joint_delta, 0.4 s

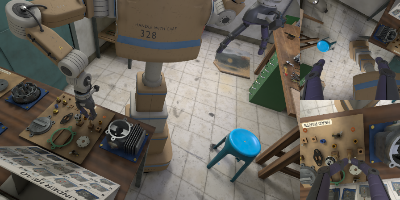R joints 98 49 -123 115 -63 -7 99, 326 -331 92, 0 0 -100, 59 81 1, 3, tips 0 -11 145, 0 9 146. L joints 164 11 -140 93 -64 70 -115, 345 219 485, 0 0 -100, 0 -100 0, 126, tips 0 75 146, 0 -74 147. Torso joints 635. Base. Camera 841 -165 790, -66 14 -74, 9 99 10

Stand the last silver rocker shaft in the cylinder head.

R573401553529443585625497t500519490i500472483 L499501501501500498501500
